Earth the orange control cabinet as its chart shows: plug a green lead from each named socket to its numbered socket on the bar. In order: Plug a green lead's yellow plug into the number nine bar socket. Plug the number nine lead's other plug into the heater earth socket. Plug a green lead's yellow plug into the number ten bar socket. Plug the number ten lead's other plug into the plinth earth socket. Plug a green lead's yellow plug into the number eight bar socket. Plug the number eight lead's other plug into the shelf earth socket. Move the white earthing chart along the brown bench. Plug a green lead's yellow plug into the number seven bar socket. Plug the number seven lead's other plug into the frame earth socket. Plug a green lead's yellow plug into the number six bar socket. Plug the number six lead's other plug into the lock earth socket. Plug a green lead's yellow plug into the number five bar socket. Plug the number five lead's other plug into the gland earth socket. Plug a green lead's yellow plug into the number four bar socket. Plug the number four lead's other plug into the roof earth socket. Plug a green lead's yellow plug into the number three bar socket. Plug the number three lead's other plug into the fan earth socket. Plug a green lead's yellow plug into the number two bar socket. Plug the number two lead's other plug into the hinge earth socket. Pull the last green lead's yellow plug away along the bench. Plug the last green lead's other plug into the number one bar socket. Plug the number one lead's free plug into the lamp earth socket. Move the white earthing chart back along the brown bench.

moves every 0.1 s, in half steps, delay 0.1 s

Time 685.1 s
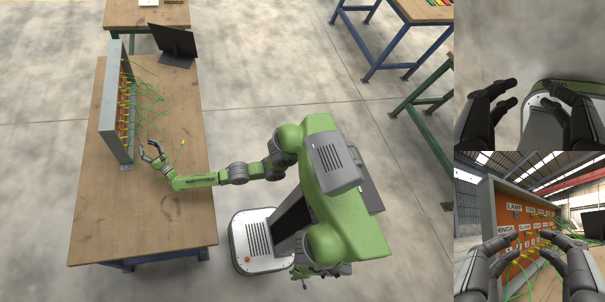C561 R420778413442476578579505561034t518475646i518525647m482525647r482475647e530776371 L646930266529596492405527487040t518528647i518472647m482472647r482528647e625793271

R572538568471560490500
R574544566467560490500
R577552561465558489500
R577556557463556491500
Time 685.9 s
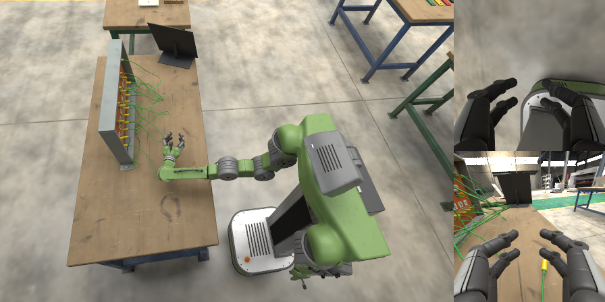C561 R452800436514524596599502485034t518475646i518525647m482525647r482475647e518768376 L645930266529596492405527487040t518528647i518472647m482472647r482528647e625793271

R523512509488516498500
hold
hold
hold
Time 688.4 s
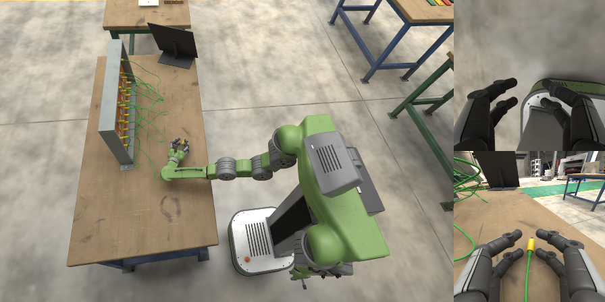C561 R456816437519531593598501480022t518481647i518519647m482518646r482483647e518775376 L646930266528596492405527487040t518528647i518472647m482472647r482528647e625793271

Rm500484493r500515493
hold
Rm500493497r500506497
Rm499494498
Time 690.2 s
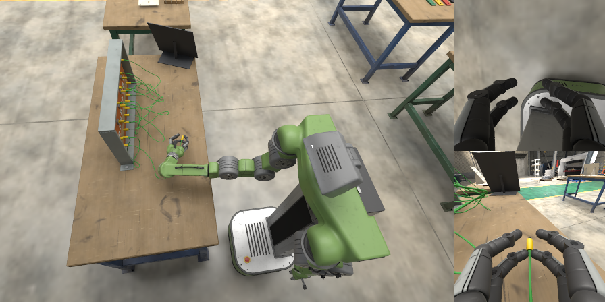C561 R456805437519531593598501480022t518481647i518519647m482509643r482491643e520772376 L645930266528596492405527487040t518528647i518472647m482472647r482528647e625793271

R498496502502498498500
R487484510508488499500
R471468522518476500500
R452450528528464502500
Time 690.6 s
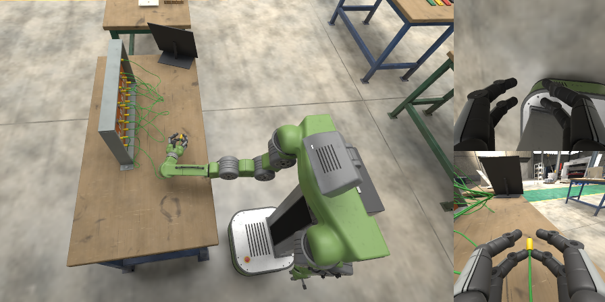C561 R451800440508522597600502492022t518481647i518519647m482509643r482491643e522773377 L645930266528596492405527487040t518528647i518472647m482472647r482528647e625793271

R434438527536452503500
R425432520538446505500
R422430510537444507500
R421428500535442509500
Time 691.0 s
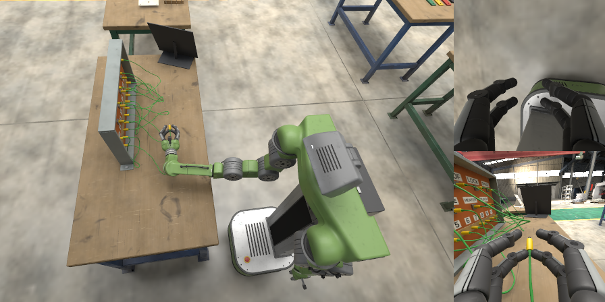C561 R436787444475500597597503525022t518481647i518519647m482509643r482491643e528778378 L646930266528596492405527487040t518528647i518472647m482472647r482528647e625793271

R424430492531440510500
R429434484526438514500
R434436479520436515500
R441440476514434514500
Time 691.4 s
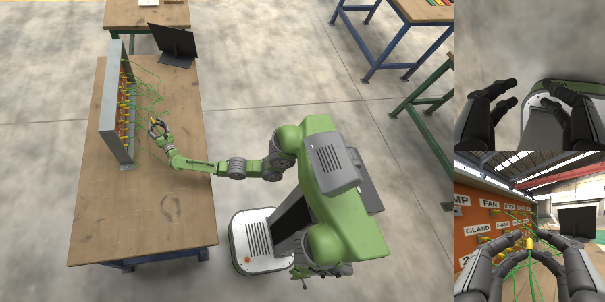C561 R420772441439479576578502563022t518481647i518519647m482509643r482491643e534782381 L646930266528596492405527487040t518528647i518472647m482472647r482528647e625793271

R449444477507434511500
R458452480501434506500
R468452484496436503500
R478458487492438497500
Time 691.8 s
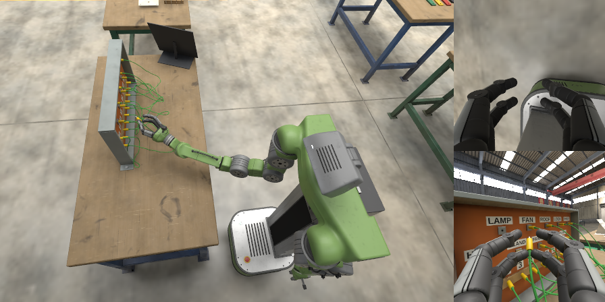C561 R409761435413474541541505591022t518481647i518519647m482509643r482491643e537785387 L646930266528596492405527487040t518528647i518472647m482472647r482528647e625793271

R485460490491442489500
R495464493494446481500e495460540
R500470498498452471500
R503476504501458462500
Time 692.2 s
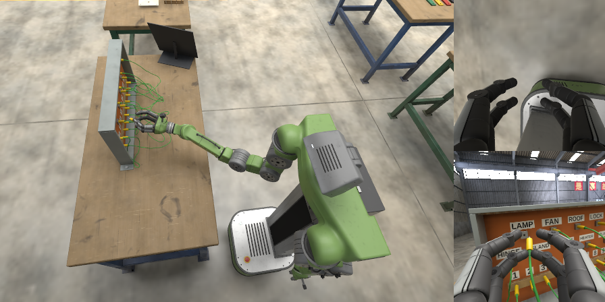C561 R406755433401487506505507600022t518481647i518519647m482509643r482491643e536778394 L645929266528596492405527487040t518528647i518472647m482472647r482528647e624793271

R500488512506466452500
R483490522511476449500
R465490523513484449500
R456492512511492465500
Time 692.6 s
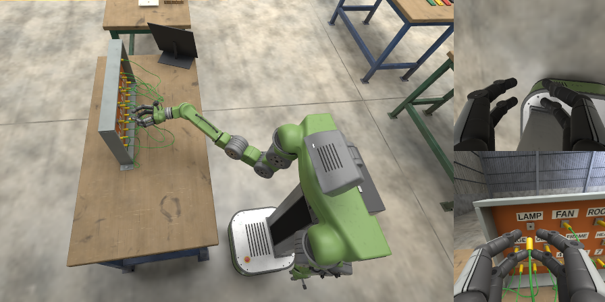C561 R403754436403521488488502599022t518481647i518519647m482509643r482491643e527760404 L646930266528596492405527487040t518528647i518472647m482472647r482528647e624793271

R456496498506496483500
R473498492
R491496495502502498500
hold
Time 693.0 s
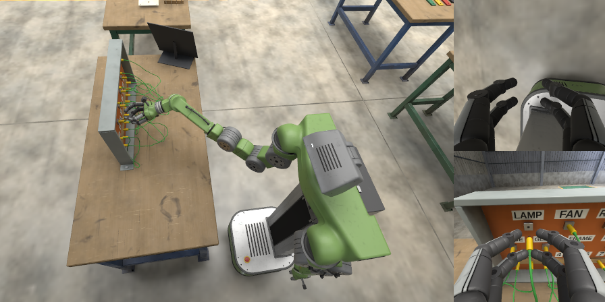C561 R396754436405529487486500599022t518481647i518519647m482509643r482491643e521754406 L645929266529596492405527487040t518528647i518472647m482472647r482528647e624793271

hold
hold
R502498498
hold
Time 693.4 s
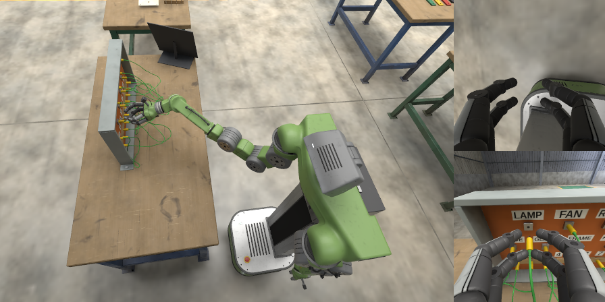C561 R397754436405529487487500599022t518481647i518519647m482509643r482491643e521754406 L646930266528596492405527487040t518528647i518472647m482472647r482528647e624793271

R493496495501500494500
R481494491502502488500
R471494490502502488500
R467498492
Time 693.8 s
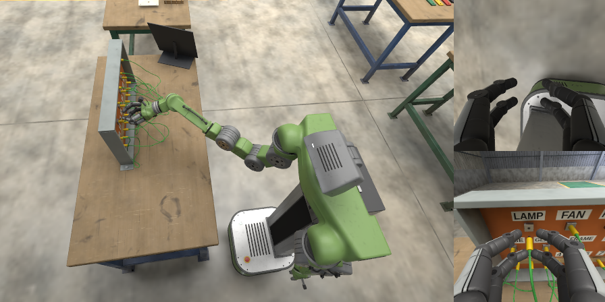C561 R393753435407535488488500599022t518481647i518519647m482509643r482491643e517749406 L646930266528596492405527487040t518528647i518472647m482472647r482528647e624793271

R469498492e473492502
R476498495e479500503
R484498496e486498502
R488496496e490494501
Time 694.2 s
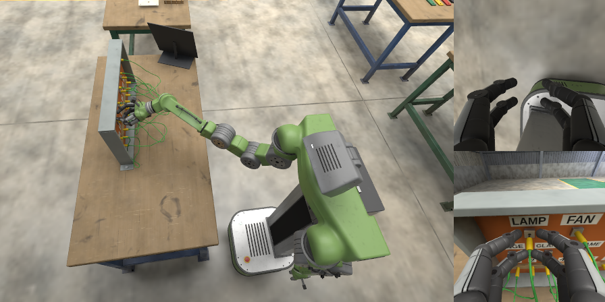C561 R387754434407536488488500599022t518481647i518519647m482509643r482491643e512747407 L645929266529595492405527487040t518528647i518472647m482472647r482528647e625793271

R494498497e494496501
Re498498500
hold
hold
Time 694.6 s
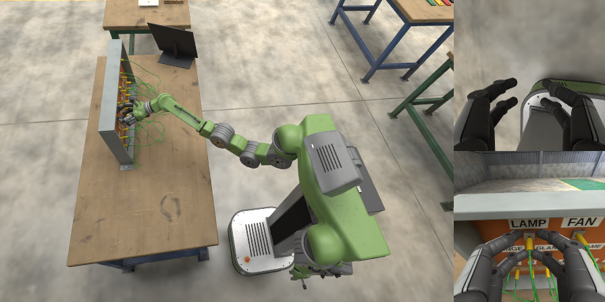C561 R386754434407536489488500599022t518481647i518519647m482509643r482491643e511747407 L645930266528596492405527487040t518528647i518472647m482472647r482528647e625793271

R500498498
hold
hold
R494498497
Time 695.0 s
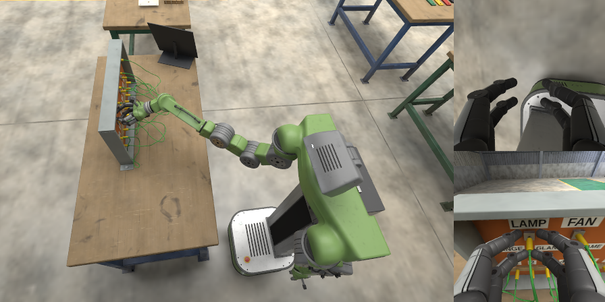C561 R386754434407536489488500599022t518481647i518519647m482509643r482491643e511747407 L646930266528596492405527487040t518528647i518472647m482472647r482528647e625793271

R488498496
R484496496
R481498493
R479500493
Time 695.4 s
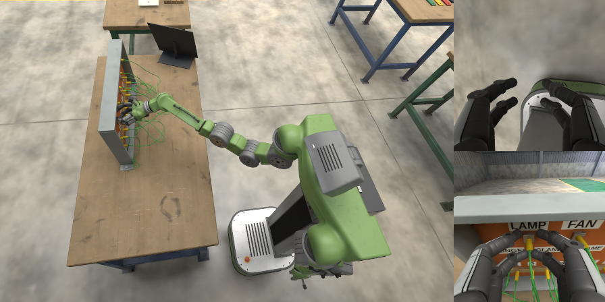C561 R385753434408536489488500599022t518481647i518519647m482510643r482491642e510745407 L646930266528596492405527487040t518528647i518472647m482472647r482528647e625793271

R479502493
R485504494
R495504495
R500504498
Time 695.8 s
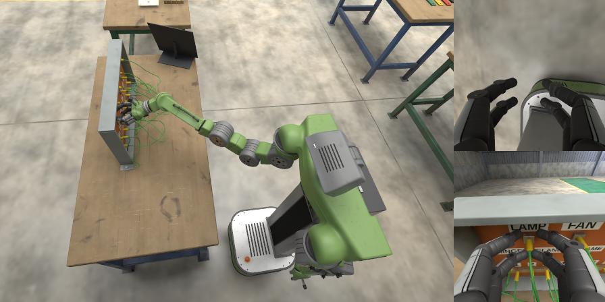C561 R385753434408536489488500599022t518481647i518519647m482510643r482491642e510745407 L646930266528596492405527487040t518528647i518472647m482472647r482528647e625793271

R504504499
R504500497
hold
R502498498
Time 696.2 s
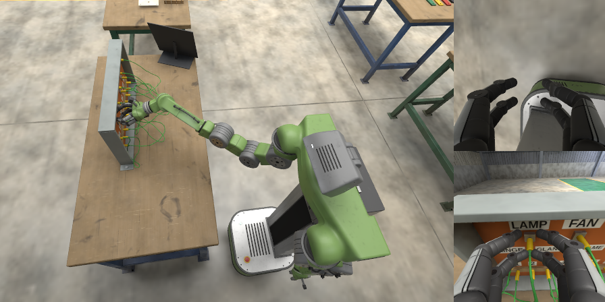C561 R385753433407536489488500599022t518481647i518519647m482510643r482491643e511746406 L645930266528596492405527487040t518528647i518472647m482472647r482528647e625793271

hold
hold
Rm500511504r500489504
Rt500500499m500513504r500487504
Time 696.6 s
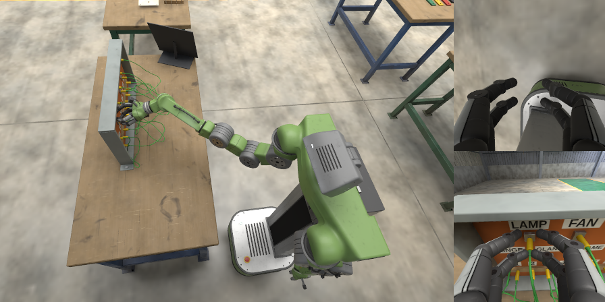C561 R385754433407536489488500599022t518481647i518519647m482511644r482490644e511746407 L645929266529596492405527487040t518528647i518472647m482472647r482528647e625793271

R502498498500498502500m500513504r500486504
R504498499499498506500m500504501r500496501
R506498501499498508500m500499500r500501500
R508496499499498508500m500497499
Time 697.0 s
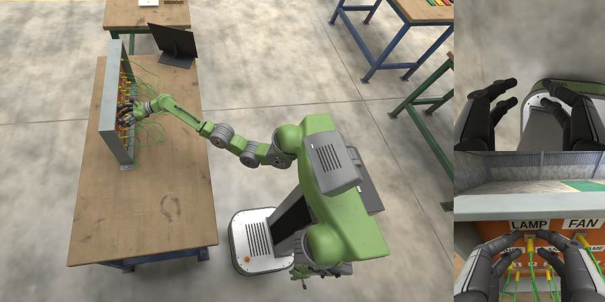C561 R386754433406533487487500599022t518481646i518519647m482521647r482479647e512748407 L645930266529596492405527487040t518528647i518472647m482472647r482528647e625793271

R506496499
hold
hold
hold
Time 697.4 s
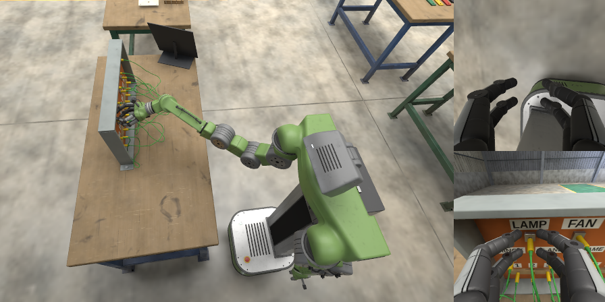C561 R386753434406531487486500599022t518481646i518519647m482519647r482480647e512749407 L645929266528596492405527487040t518528647i518472647m482472647r482528647e625793271

hold
R502496498
R503496496
hold
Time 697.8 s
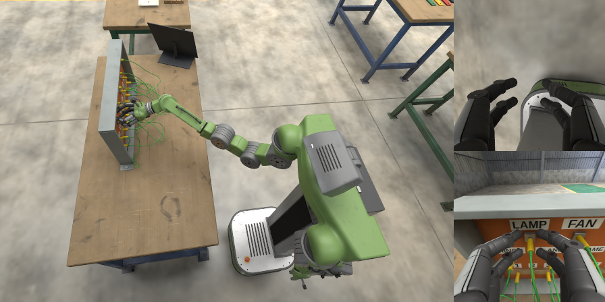C561 R386753433406531487486500599022t518481646i518519647m482519647r482480647e512749407 L645929266529596492405527487040t518528647i518472647m482472647r482528647e625793271

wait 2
R502500500
R504504503
R504502503
hold
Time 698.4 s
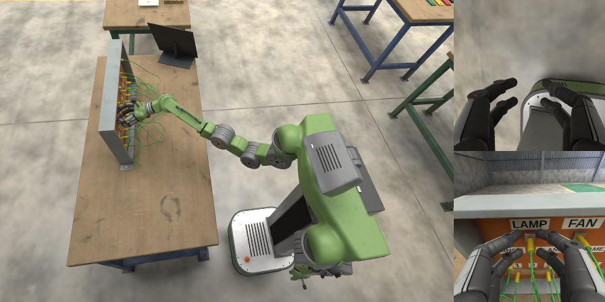C561 R386754434406531487486500599022t518481646i518519647m482519647r482480647e512750407 L645930266529596492405527487040t518528647i518472647m482472647r482528647e625793271

hold
hold
Rm500485495r500515496
Rm500483494r500517494
Rm500484493r500517493
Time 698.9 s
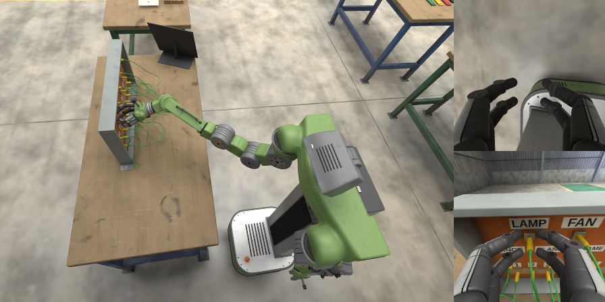C561 R386754434406531487486500599022t518481646i518519647m482512644r482488645e512750407 L645930266529596492405527487040t518528647i518472647m482472647r482528647e625793271

Rm500484492r500516492
Rm500485491r500515491
hold
hold
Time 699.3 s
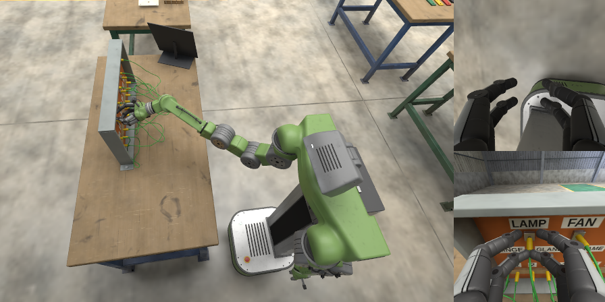C561 R386754434406531487486500599022t518481646i518519647m482506642r482494643e512750407 L645930266529596492405527487040t518528647i518472647m482472647r482528647e625793271

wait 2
R494496497
R484492496
R479490493
R475494493
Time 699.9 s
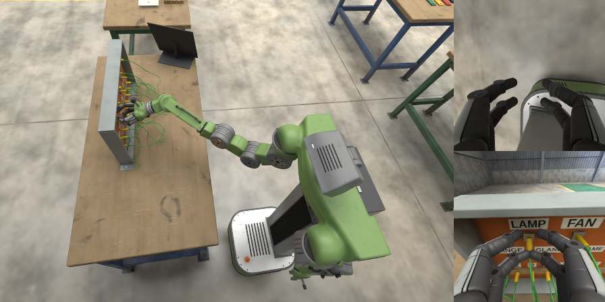C561 R385753434406531487486500599022t518481646i518519647m482506641r482494642e511747407 L646930266528596492405527487040t518528647i518472647m482472647r482528647e625793271

R479504493
R488502496
R504504499
R516504500
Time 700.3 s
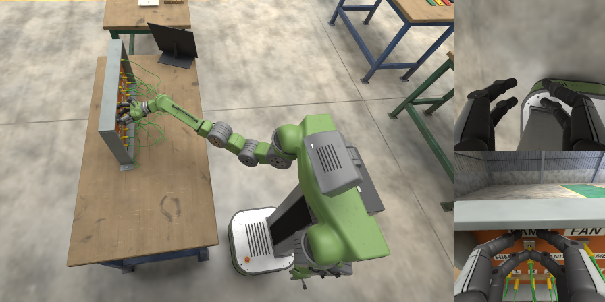C561 R382752433406531487486500599022t518481646i518519647m482505641r482495641e509746407 L645930266528596492405527487040t518528647i518472647m482472647r482528647e625793271

R520504501
R518504500
hold
hold
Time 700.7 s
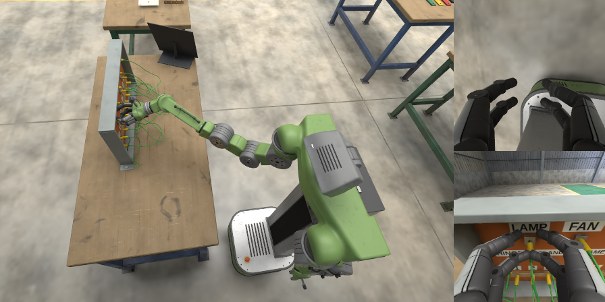C561 R385753433406531487486500599022t518481646i518519647m482505641r482495641e511749407 L645930266528596492405527487040t518528647i518472647m482472647r482528647e625793271

hold
Rt500498500i500502500m500510504r500490504
R500500498t500494501i500506500m500521506r500479506
R504500499r500480505
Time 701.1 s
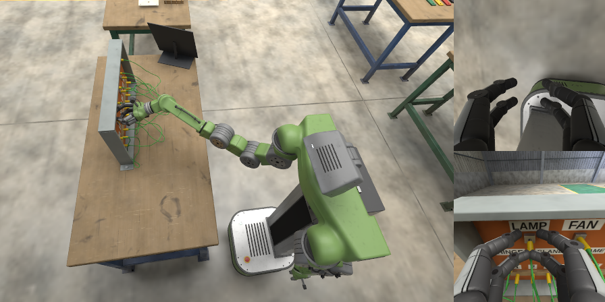C561 R385753433406531487486500599024t518480646i518520647m482508642r482491643e511749407 L646930266528596492405527487040t518528647i518472647m482472647r482528647e625793271

R510494501m500514503r500487502
R528490504t500499500m500505500
R542488504m500501500r500499500
R552486505m500499500
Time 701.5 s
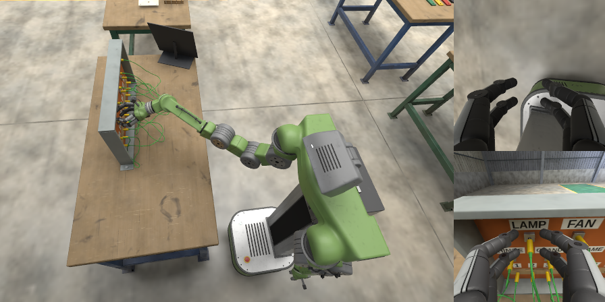C561 R388753434406531487486500599033t518475647i518525647m482526647r482474647e515751407 L645929266529596492405527487040t518528647i518472647m482472647r482528647e625793271

R552484505
R542486504
R528490504
R514494502
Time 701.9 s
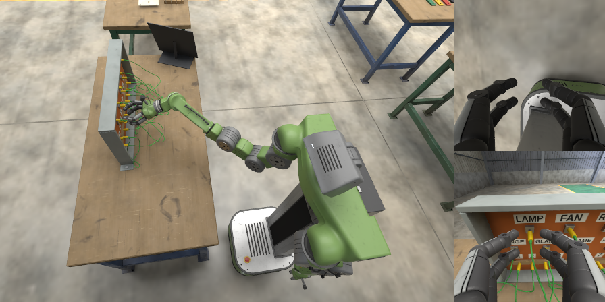C561 R398750435406531487486500599034t518475647i518525647m482525647r482474647e521754406 L646930266528596492405527487040t518528647i518472647m482472647r482528647e625793271

hold
hold
hold
hold
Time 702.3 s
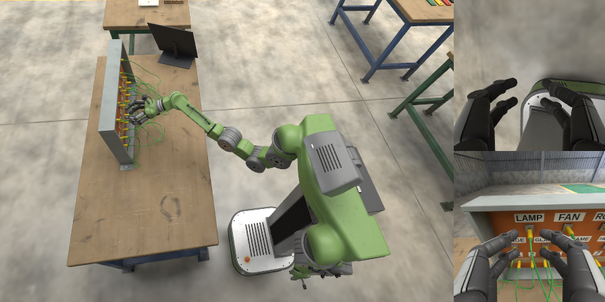C561 R399750435406531487486500599034t518475647i518525647m482525647r482474647e521754406 L645929266528596492405527487040t518528647i518472647m482472647r482528647e625793271

R490504499t500504500i500496500m500496500r500504500
R478510497t500506500i500494500m500495500r500505500
R468514496m500495500r500505500
R464514495t500504499i500494499m500494499r500505499
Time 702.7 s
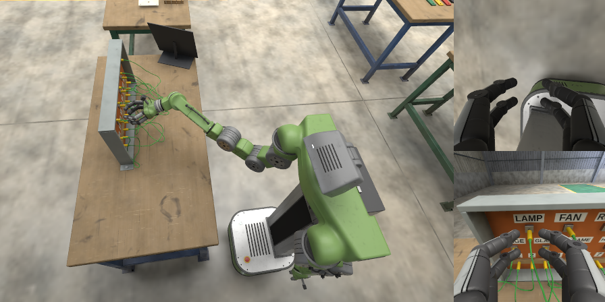C561 R395752435406531487486500599025t518480647i518521647m482521647r482478647e518753407 L646930266528596492405527487040t518528647i518472647m482472647r482528647e625793271

R466512495t500501500i500499500m500498500r500502500
R470510496
R476506495t500499500
R484502496
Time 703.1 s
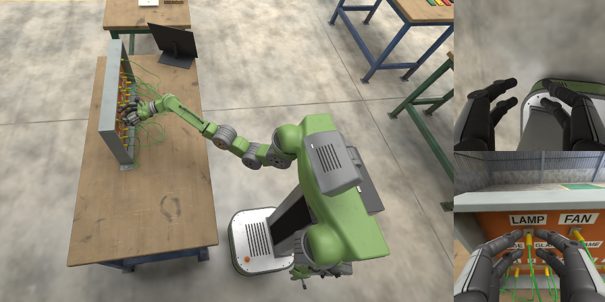C561 R388754435406531486486500599021t518482647i518519647m482519647r482481647e513750407 L645929266529596492405527487040t518528647i518472647m482472647r482528647e625793271

R494500497
hold
hold
hold
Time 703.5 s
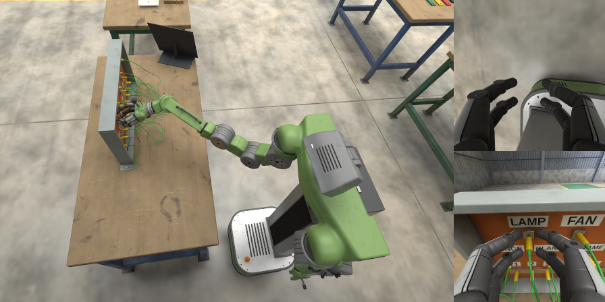C561 R386755434406531487486500599022t518481646i518519647m482519647r482481647e512750407 L645929266529596492405527487040t518528647i518472647m482472647r482528647e625793271

Rm500491500r500509500
Rm500483494r500517494
Rm500483493r500517493
Rm500484492r500516492
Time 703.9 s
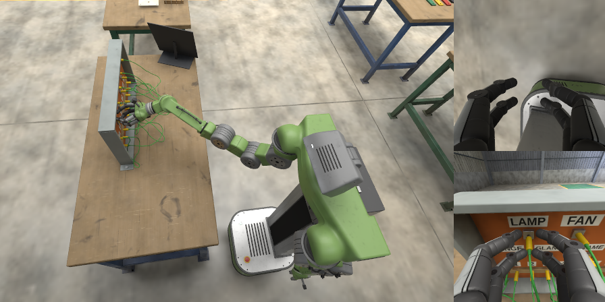C561 R386755434406531487486500599022t518481646i518519647m482506643r482493643e512750407 L645929266529596492405527487040t518528647i518472647m482472647r482528647e625793271

Rm500486492r500515491
Rm500487492r500514492
hold
Rr500513492
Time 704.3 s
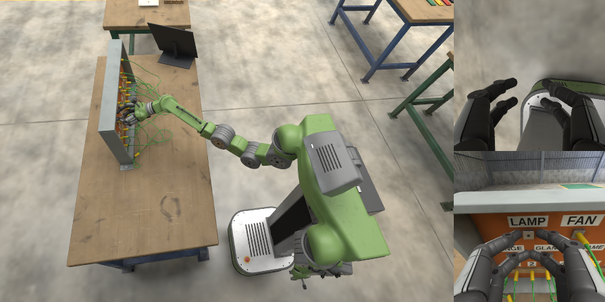C561 R386755434406531487486500599022t518481646i518519647m482505642r482494642e512750407 L645929266529596492405527487040t518528647i518472647m482472647r482528647e625793271

Rm500487492
Rr500513492
hold
Rm500487492r500514492
R500496498
R492490497
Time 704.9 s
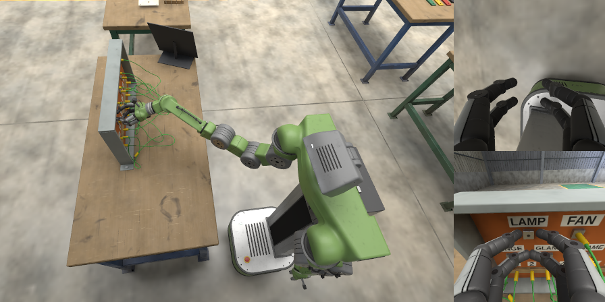C561 R386755434406531487486500599022t518481646i518519647m482505641r482495641e512750407 L645930266529596492405527487040t518528647i518472647m482472647r482528647e625793271

R485486494m500486492r500514492
R483488494
R485494494
R488496496
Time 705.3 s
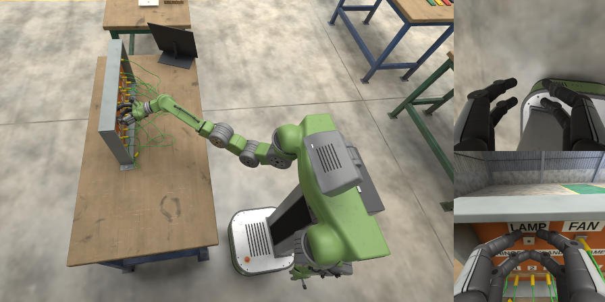C561 R383753434406531487486500599022t518481646i518519647m482505641r482495641e509747407 L645930266529596492405527487040t518528647i518472647m482472647r482528647e625793271

R494498497
R506498499
R518498500
R522498501
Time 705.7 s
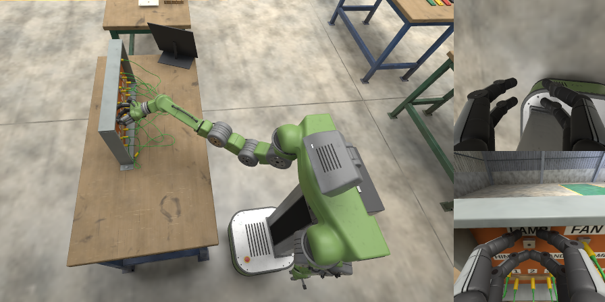C561 R382753433406531487486500599022t518481646i518519647m482505641r482495641e510747407 L645929266529596492405527487040t518528647i518472647m482472647r482528647e625793271

R518498500
R510498499
hold
hold
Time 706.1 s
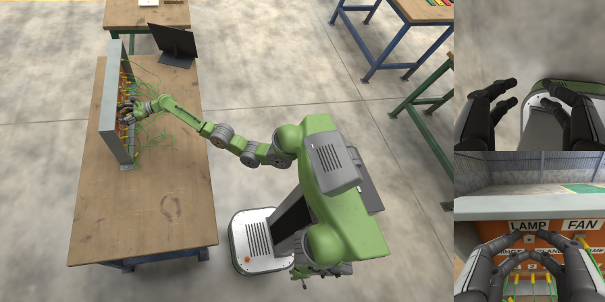C561 R385753434406531487486500599022t518481646i518519647m482505641r482495641e511749407 L645929266529596492405527487040t518528647i518472647m482472647r482528647e625793271

Rt500498500i500502500m500511504r500489504
R500498498t500494500i500506500m500521505r500479505
R504498499r500480505
R512496500
R530492504m500504501r500496501
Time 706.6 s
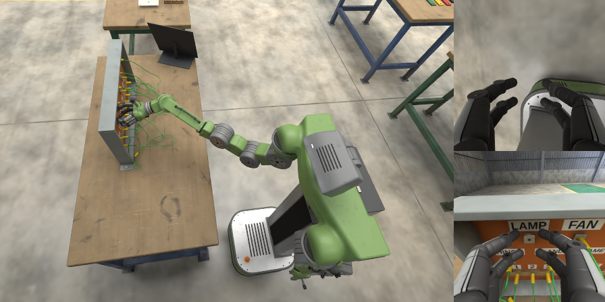C561 R385753434406531487486500599032t518476646i518524647m482523646r482477646e512749407 L645929266529596492405527487040t518528647i518472647m482472647r482528647e625793271

R544488506
R550486505
R550486505
R542488504500500500500
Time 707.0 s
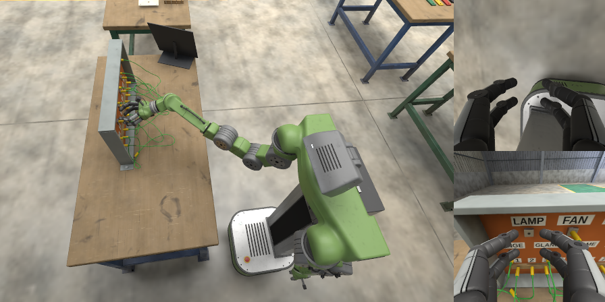C561 R394751435406531487486500599033t518475646i518525647m482526647r482475647e519753406 L645929266528596492405527487040t518528647i518472647m482472647r482528647e625793271

R530490504
R514494500
R504498499
hold
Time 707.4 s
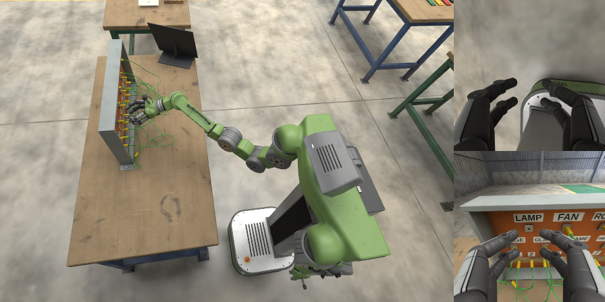C561 R399750436406531487487500599033t518475646i518525647m482525647r482475647e521754406 L646930266528596492405527487040t518528647i518472647m482472647r482528647e625793271

hold
R532502502t500502500i500497500m500497500r500503500
R565510509500498498500t500505500i500494500m500495500r500505500
R595534515501494494500m500495500r500505500
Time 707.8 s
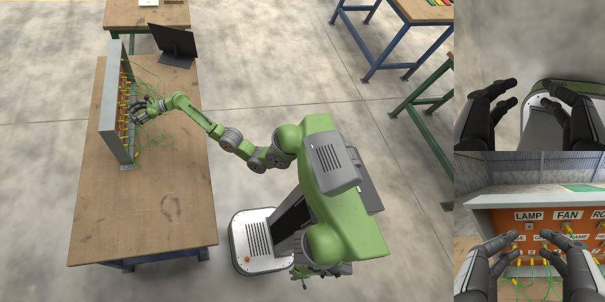C561 R405751437406531487486500599029t518477646i518522647m482523647r482477647e526757406 L645929266529596492405527487040t518528647i518472647m482472647r482528647e625793271

R607558514501490490500t500505500i500494500m500495500r500505500
R599586511502488482500t500504500i500494500m500495500r500505500
R584604507505488474500t500504500i500494500m500495500r500505500
R564618505506492469500t500504500i500494500m500495500r500505500
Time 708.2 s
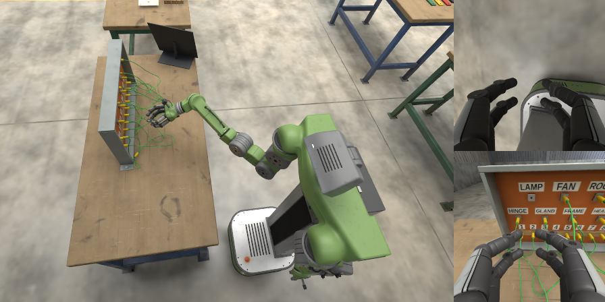C561 R426768439411542482480500598016t518483646i518515647m482517647r482483647e538765404 L646930266528596492405527487040t518528647i518472647m482472647r482528647e625793271

R548624504507498463500t500504500i500494500m500495500r500505500
R535620511508506459500t500504500i500494500m500495500r500505500
R526610518508510459500t500504500i500494500m500495500r500505500
R515584520507510467500t500504500i500494500m500495500r500505500
